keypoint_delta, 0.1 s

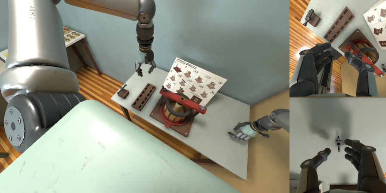R 670 746 155, -1 100 0, -46 0 -89, 36, tips 0 -28 145, 23 26 147, 0 26 147, -23 26 146. L 3 426 451, 1 100 0, 100 -1 10, 36, tips 0 28 145, 23 -26 147, 0 -26 146, -23 -25 146. Base. Camera 799, 0 85 53, 100 0 0

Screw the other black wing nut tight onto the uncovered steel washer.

R502520496504500506497501499t500500500i500500500m500500500r500500500 L500500500495500499504500500t500500499i500500500m500500500r500500500 B500500500
